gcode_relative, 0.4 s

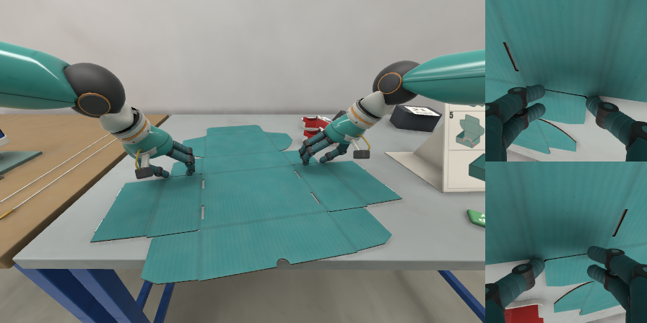R 629 -201 804, 37 31 -87, -28 94 22, 46, tips 0 -32 145, 12 31 147, -12 31 147. L 569 166 805, 45 -18 -88, -7 97 -23, 44, tips 0 31 146, 12 -31 146, -12 -31 146. Base. Head 0 32. Camera 198 0 1059, 85 0 -52, 0 -100 0

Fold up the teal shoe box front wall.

T1 G91 G1 X-47.4 Y10.0 Z-0.4 A0.3 B0.0 C-3.2 S46.6
T2 G91 G1 X-25.0 Y10.6 Z-0.5 A0.2 B-0.2 C-2.7 S47.3
T2 M100 (thumb) 0.0 1.2 0.7
